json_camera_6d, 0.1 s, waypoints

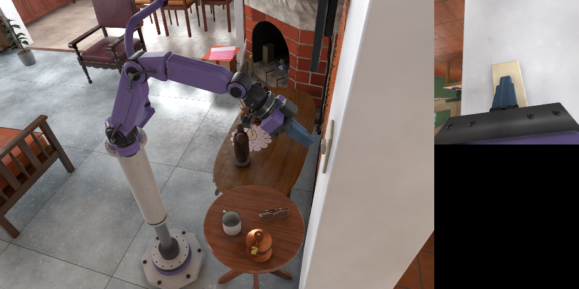R 222 -11 742, 78 59 20, 32 -66 68, 0. Camera 1720, -10 -74 -67
{"arm": {"position": [0.222, -0.011, 0.742], "rotation": [-0.535, 0.470, 0.702, 0.316, -0.659, 0.682], "gripper": 0.000}}

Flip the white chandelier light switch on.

{"arm": {"position": [0.230, -0.006, 0.741], "rotation": [-0.534, 0.471, 0.702, 0.316, -0.659, 0.682], "gripper": 0.000}}
